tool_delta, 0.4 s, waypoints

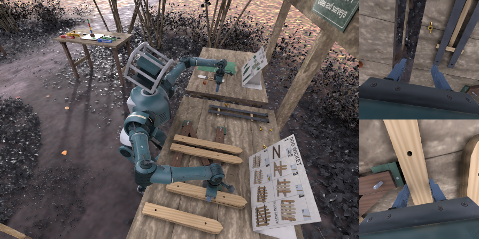R 172 885 396, 0 100 0, -23 0 -97, 49. L 329 780 1226, 0 100 0, -25 0 -97, 64. Base. Camera 922, 1 68 73, 100 -2 0

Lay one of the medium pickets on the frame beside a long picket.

R495453445500500500490 L500500500 B500500500
